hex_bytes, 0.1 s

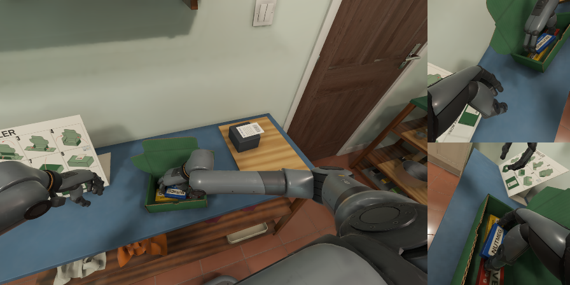R -148 632 331, -2 100 2, -98 -3 17, 81, tips 16 -5 123, 28 92 125, 6 93 125, -14 43 56. L -390 531 259, -5 99 -14, -24 -15 -96, 26, tips 17 -25 124, 25 -68 125, 6 -68 125, -15 -69 121. Base. Camera 1447, 0 73 68, 100 0 0

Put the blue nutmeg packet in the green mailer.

80080080080080080022080080080080080080080080E800800800800800800800800800800B94800800800800800800800800800800800800800800800
